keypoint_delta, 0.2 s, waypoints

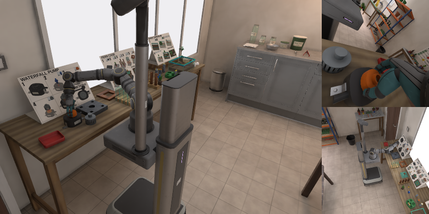R -506 695 1100, 0 100 0, 12 0 -99, 49, tips 13 8 104, 18 70 105, 4 71 106. Base. Camera 770, 3 49 87, 100 -6 0

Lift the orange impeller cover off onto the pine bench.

R499497500489501481512500519t501527495i499482497m500489498 B500500500
